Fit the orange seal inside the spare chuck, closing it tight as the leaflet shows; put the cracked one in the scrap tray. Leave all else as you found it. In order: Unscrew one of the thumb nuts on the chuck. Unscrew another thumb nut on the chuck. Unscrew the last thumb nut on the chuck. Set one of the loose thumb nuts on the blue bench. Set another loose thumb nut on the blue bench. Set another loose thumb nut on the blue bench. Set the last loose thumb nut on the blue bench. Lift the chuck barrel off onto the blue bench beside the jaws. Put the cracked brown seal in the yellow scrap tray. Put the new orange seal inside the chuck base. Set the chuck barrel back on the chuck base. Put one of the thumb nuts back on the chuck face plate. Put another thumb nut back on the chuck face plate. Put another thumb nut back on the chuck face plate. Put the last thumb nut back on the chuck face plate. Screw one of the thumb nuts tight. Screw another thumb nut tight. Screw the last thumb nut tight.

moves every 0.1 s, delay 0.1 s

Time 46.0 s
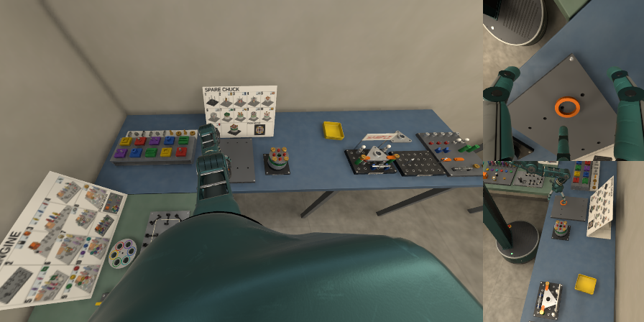C557 R473689354500600500461500592148t500416653i573542653m427542653e481606311 E477558

hold
R500500500500496500500
R500501500500490500500
R500501500500481500500
R500501500500473500500
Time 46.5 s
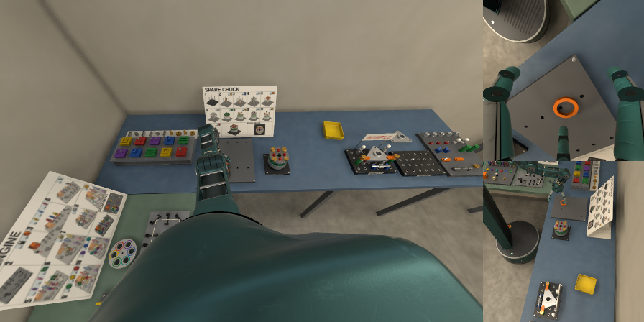C557 R473689354500600500452500588148t500416653i573542653m427542653e481607311 E477558

R500500499500468500500
R499497500500465499500
R500491500500463499500
R500484500500463500500
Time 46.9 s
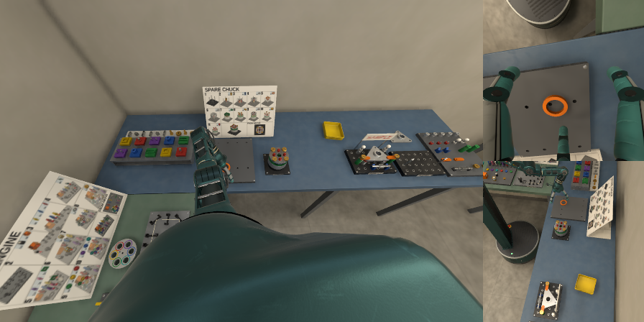C557 R473688355500600500416500554148t500416653i573542653m427542653e479614304 E477558

R500476499500463500500
R499469499500463500500
R500467499500464500500
R500469499500464500500
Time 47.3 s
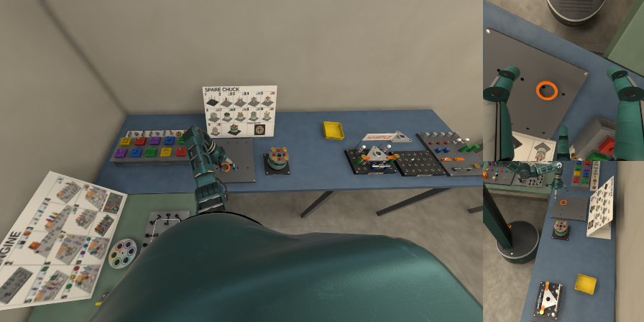C557 R473677355500600500400500502148t500416653i573542653m427542653e479624294 E477558

R500473499500463500500
R500476500500463499500
R500481500500464499500
R500486500500466500500
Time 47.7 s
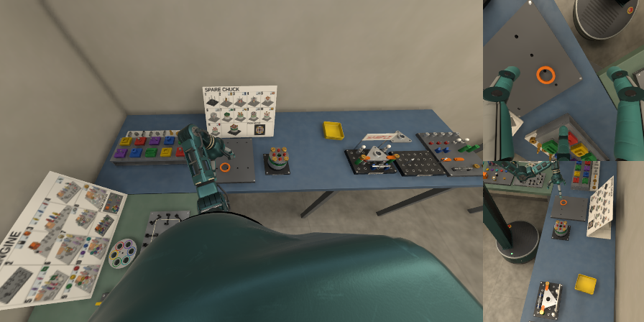C557 R473665354500600500414500449148t500416653i573542653m427542653e481629288 E477558

R500491500500472500500
R500496500500481500500
R500499500500489500500
hold
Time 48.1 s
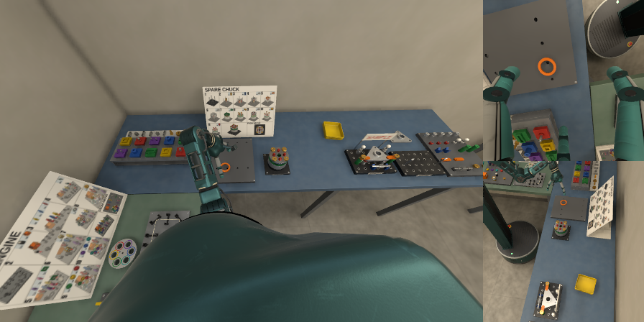C557 R473662354501600500438500422148t500416653i573542653m427542653e483631284 E477558

hold
hold
R496500499500499501500
R482500496500495501500
R463500490500491500500
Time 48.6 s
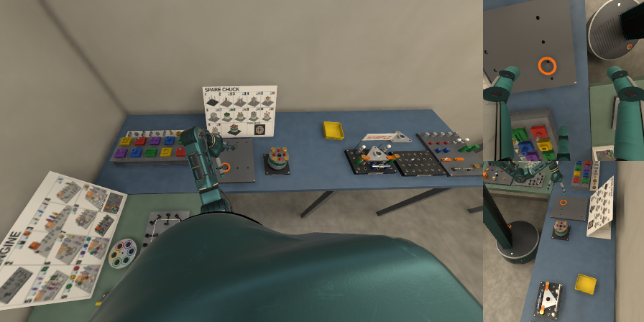C557 R473662354500600500440500420148t500416653i573542653m427542653e483632284 E477558

R452500485500488500500
R457500485500489500500
R476500491500494500500
R493500497
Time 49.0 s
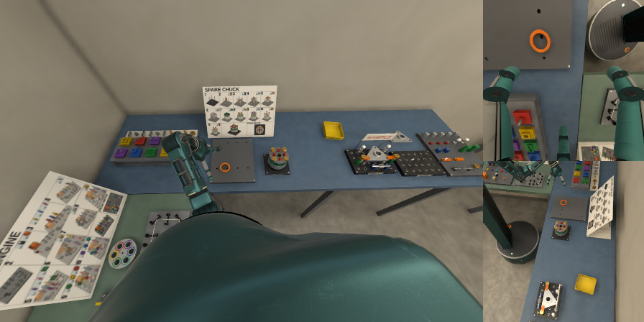C557 R456662349500600500453500412148t500416653i573542653m427542653e477632281 E477558

hold
hold
hold
B497500501
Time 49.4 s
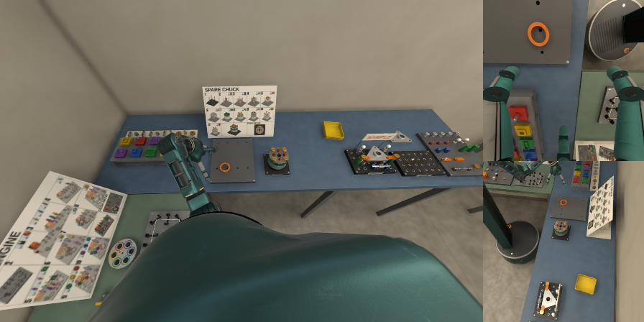C557 R454662348500600500454500411148t500416653i573542653m427542653e476632280 E477558

B489500503
R500499499 B477500506
B464500509
B453499512
